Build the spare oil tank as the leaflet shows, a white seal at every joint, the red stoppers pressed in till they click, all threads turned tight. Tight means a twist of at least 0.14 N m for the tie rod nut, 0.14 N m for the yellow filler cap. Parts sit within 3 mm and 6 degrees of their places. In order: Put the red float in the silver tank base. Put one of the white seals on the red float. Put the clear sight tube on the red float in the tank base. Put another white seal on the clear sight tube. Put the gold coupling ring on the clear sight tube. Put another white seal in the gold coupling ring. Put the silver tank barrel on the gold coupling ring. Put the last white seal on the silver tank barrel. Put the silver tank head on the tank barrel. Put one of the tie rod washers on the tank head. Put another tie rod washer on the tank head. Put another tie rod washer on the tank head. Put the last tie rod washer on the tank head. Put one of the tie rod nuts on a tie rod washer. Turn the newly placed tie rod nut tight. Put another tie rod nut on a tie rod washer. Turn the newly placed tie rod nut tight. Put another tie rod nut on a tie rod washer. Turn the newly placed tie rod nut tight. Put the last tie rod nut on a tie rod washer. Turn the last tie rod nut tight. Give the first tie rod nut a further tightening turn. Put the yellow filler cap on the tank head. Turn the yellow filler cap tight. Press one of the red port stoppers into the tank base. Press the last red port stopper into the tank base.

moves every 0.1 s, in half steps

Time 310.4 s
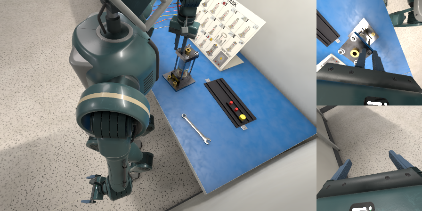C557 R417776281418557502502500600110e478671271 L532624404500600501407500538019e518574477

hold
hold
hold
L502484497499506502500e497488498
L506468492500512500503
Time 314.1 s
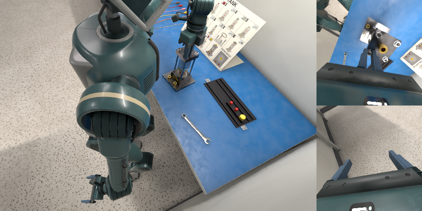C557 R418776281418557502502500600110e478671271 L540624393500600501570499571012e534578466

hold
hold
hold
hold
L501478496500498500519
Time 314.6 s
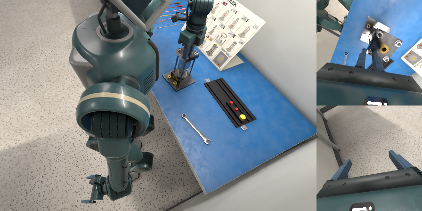C557 R417776281418557502502500600110e478671271 L540624392500600500571500570019e534578466

L507458488500494500500
L523460464500482500500
L538476441502470501500e537464440
L551490428500464500500
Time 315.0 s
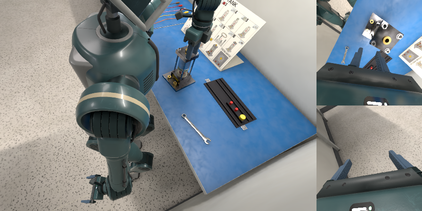C557 R417776281418557502502500600110e478671271 L544617386500600500562500578038e538573459

L554498428500462500500
L557508433498462499500
L560514435498462499500
L563522438498462499500
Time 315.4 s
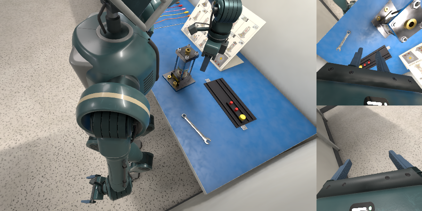C557 R417776281418557502502500600110e477671271 L556618371500600500539500592038e546570445

L565528442498462499500e527502440
L566534447500462500500e523504442
L566540450498462499500
L567544456500462497500
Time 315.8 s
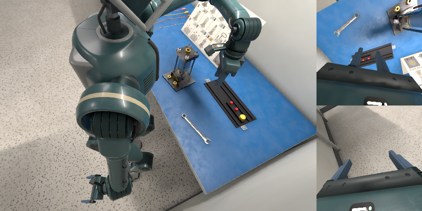C557 R417776281418557502502500600110e478671271 L569624359499600500512500599038e551571432

L567546459500462497500
L567548463498462499500
L567552466498462499500
L569554470498462499500
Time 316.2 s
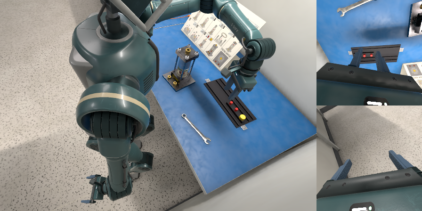C557 R417776281418557502502500600110e478671271 L583634351500600500484499599038e555577421

L568556471498462499500
L567558476498462499500
L566560477500462497500
L566560480500462497500
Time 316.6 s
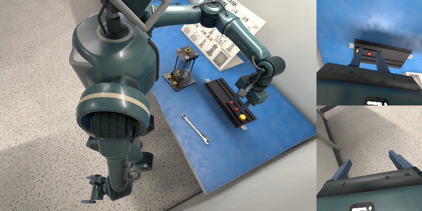C557 R417776281418557502502500600110e478671271 L595645346499600500461500592038e557585409

L563558483498464499500
L553548488498470499500
L539536492498478499500
L521520496500488497500
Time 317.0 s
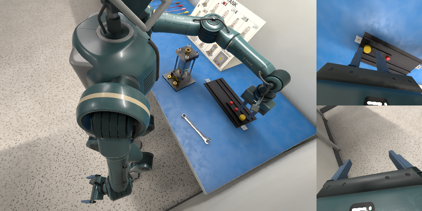C557 R417776281418557502502500600110e478671271 L607657343499600500439500579038e557593398

hold
L500500500500500500500
hold
L500500500
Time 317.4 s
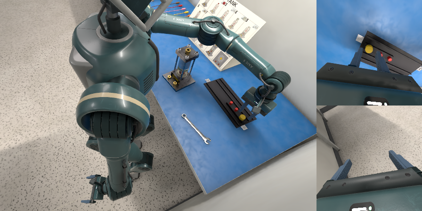C557 R417776281418557502502500600110e478671271 L608658343500600500437500578038e557594397

hold
hold
L502518501
L503534502500498500500
L503538502
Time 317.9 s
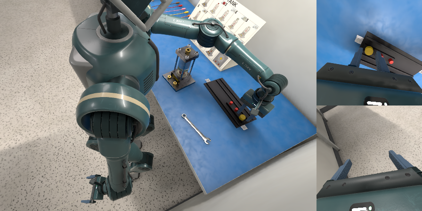C557 R417776281418557502502500600110e478671271 L608662343500600500437500577038e557596396

L503526500
L500514500
hold
L502500501
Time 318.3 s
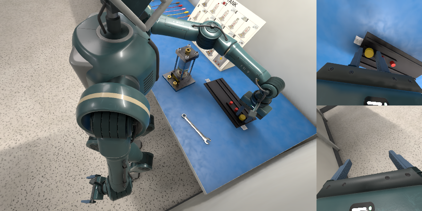C557 R417776281418557502502500600110e478671271 L609665343500600500437500577038e557598396

hold
L500500500500500500481
hold
hold
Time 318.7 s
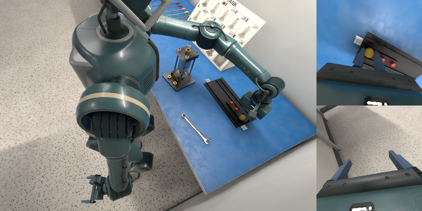C557 R417776281418557502502500600110e478671271 L609665343500600500437500577025e557598396

hold
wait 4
L500488500
L500474500
L496468502
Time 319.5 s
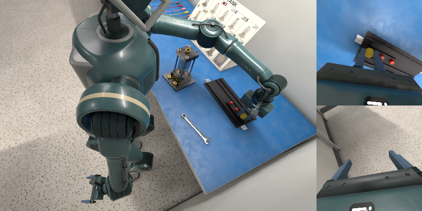C557 R417776281418557502502500600110e478671271 L609662343500600500437500577023e557597396

L488470509500496500500
L474464523500488500500
L458454538500482500500
L445444551499476502500e500440588
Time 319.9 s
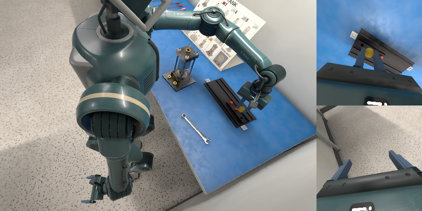C557 R417776281418557502502500600110e478671271 L602653349501600500430500571023e558590406

L436438557499474502500e492438592
L435434558500472503500
L435434558500472503500
L435434558500472503500
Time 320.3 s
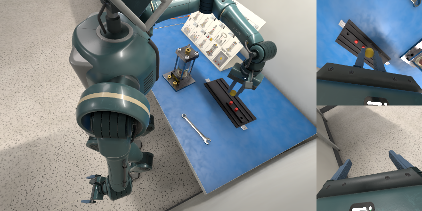C557 R417776281418557502502500600110e477671271 L591641359501600500419501558023e555578425

L435434558500472503500
L435434558499472502500
L433436560499472502500
L432440561500472503500
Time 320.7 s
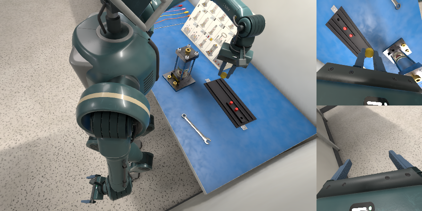C557 R417776281418557502502500600110e477671271 L578627372501600500409501541023e548569441

L431444563500472503500
L430450565500472503500e446472567
L426454566500472503500
L425462568500472503500
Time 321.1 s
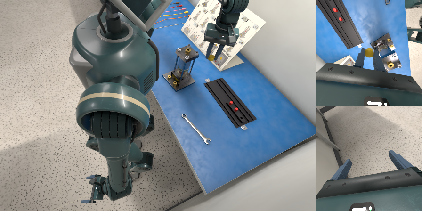C557 R417776281418557502502500600110e478671271 L561615387501600500402501520023e537564455

L423472570499472502500
L423490570499472502500
L426504569500474503500
L441510553500480503500
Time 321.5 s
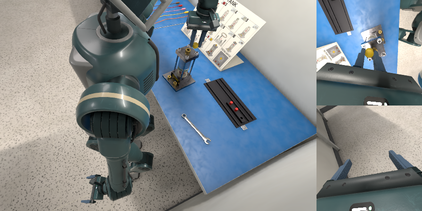C557 R417776281418557502502500600110e478671271 L546614401500600500400500501023e523567470

L459510537502486501500e460514535
L480506520502492501500e477504517
hold
hold
